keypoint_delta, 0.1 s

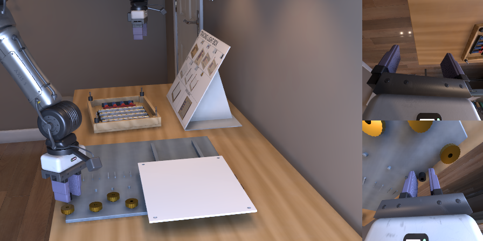R -271 495 1006, 0 100 0, -47 0 -89, 27. L -178 291 2057, 0 100 0, -9 0 -100, 94. Base. Camera 521, -1 31 95, 100 3 0

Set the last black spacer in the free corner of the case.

R500500500488500477512500523 L500500500 B500500500
